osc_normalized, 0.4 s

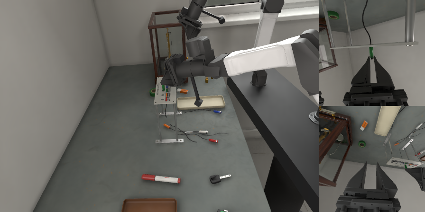R 365 -372 1086, 49 -1 -87, 1 100 0, 27. L 515 -152 1018, 77 -58 -28, 60 80 -1, 12. Camera 554 592 1445, -1 -81 -58, -99 9 -11

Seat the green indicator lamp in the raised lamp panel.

[0.000, 0.000, 0.000, 0.000, 0.000, 0.000, 0.28, 0.002, -0.004, -0.012, -0.039, -0.038, 0.000, 0.74]
